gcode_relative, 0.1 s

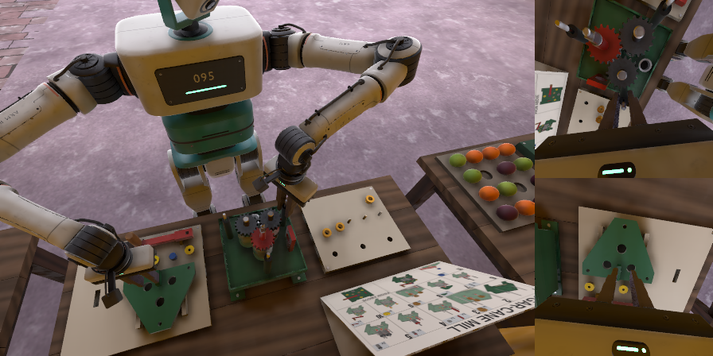R 436 -283 73, 0 0 -100, -10 -100 0, 28. L 405 124 163, 0 1 -100, -91 -42 0, 19. Base. Camera 688 -46 760, -54 22 -81, 35 94 2

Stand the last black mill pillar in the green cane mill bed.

T2 G91 G1 X-0.2 Y0.3 Z-1.2 A0.0 B0.0 C0.0 S31.7
